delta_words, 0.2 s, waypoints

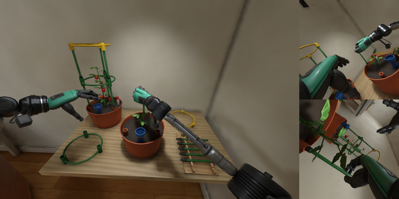R -31 258 548, 12 1 99, -99 0 12, 9, tips 15 35 125, 24 59 125, 7 58 126, -10 42 56, -22 42 51. L -264 268 395, 42 79 44, -55 61 -58, 96, tips 15 9 124, 21 -102 125, 4 -103 125, -12 -103 122, -27 -98 105. Base. Head -4 19. Camera 574, 1 49 87, 100 -1 0

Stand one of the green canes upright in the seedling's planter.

R left 1 near 5 tipaway 0 open 3t500498500i500502500m500502500r500500500l500500500 L right 3 up 1 away 3 tipaway 0t500500500i500500500m500501500r500500500l499497498 B500500500 E500500
